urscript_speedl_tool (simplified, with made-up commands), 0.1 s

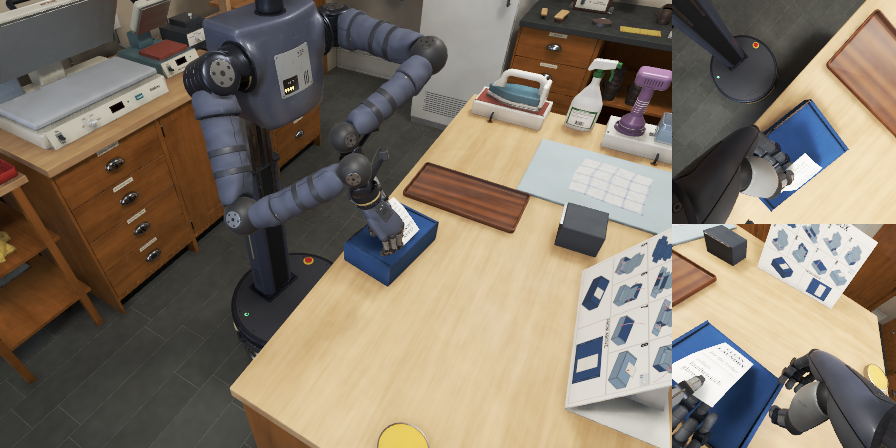R 102 772 789, -12 96 26, 82 25 -51, 32, tips 15 23 125, 21 70 125, 4 70 125, -12 70 122, -27 72 109. L 122 768 907, 70 55 -47, 33 -82 -46, 0, tips 15 -40 124, 21 -52 126, 4 -49 125, -13 -47 121, -28 -49 109. Base. Camera 1799, -1 68 74, 100 1 0

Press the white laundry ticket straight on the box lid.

right: speedl(in_tool([0.018, 0.006, 0.011, 0.00, 0.00, 0.00]), a=5)
right: rq_move(173)
right: set_thumb([0.000, 0.000, 0.000])
right: set_index([0.000, 0.000, 0.000])
right: set_middle([0.000, 0.000, 0.000])
right: set_ring([0.000, 0.000, 0.000])
right: set_little([0.000, 0.000, 0.000])
left: speedl(in_tool([-0.007, -0.030, 0.007, -0.02, -0.12, -0.03]), a=5)
left: rq_move(255)
left: set_thumb([0.000, 0.000, 0.000])
left: set_index([0.000, 0.000, 0.000])
left: set_middle([0.000, 0.000, 0.000])
left: set_ring([0.000, 0.000, 0.000])
left: set_little([0.000, 0.000, 0.000])
set_base([0.000, 0.000, 0.00])
